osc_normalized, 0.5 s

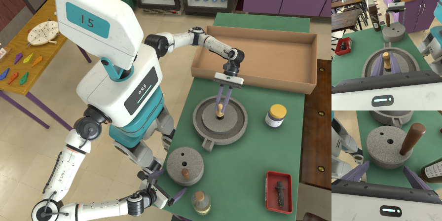R 350 -195 30, 10 66 -74, 99 -15 0, 128. L 396 193 138, 10 -81 -57, -99 -12 0, 21. Base. Camera 621 -327 1083, -41 35 -84, 83 54 -18

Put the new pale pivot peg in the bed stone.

[0.000, 0.000, 0.000, 0.000, 0.000, 0.000, -1.00, -0.004, 0.004, -0.044, 0.010, 0.002, 0.000, 1.00, 0.000, 0.000, 0.000]
